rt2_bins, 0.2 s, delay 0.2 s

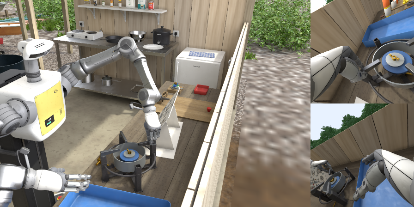R 436 -356 251, 20 84 -50, 97 -24 0, 104, tips 9 -10 133, 25 113 135, 7 113 135, -11 113 131. L 635 35 171, -2 -5 -100, -60 80 -3, 2, tips 16 -38 134, 17 -63 136, 7 -49 68, -11 -47 60. Base. Camera 882 -1023 933, -19 87 -45, 97 22 3

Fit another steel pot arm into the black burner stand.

0 128 128 128 128 128 128 1 128 128 128 128 128 128 128 128 128 128 128 128 124 132 151 128 128 123 240 127 132 127 127 123 128 128 128 129 128 128 128 128 128 128
